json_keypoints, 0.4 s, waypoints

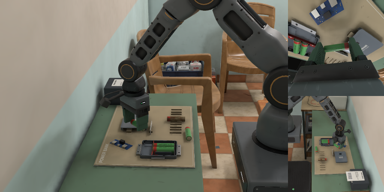R 484 -166 62, 0 0 -100, 66 -75 0, 64. Base. Camera 332 907 620, 10 -91 -40, -99 -10 -4
{"arm": {"points": [484.0, -165.1, 181.9, 456.2, -134.3, 61.8, 511.7, -197.1, 62.0]}, "base": [0.0, 0.0, 0.000]}

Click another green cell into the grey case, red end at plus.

{"arm": {"points": [419.1, -77.9, 182.1, 383.8, -67.0, 62.1, 454.3, -88.6, 62.1]}, "base": [0.7, 0.0, 0.000]}
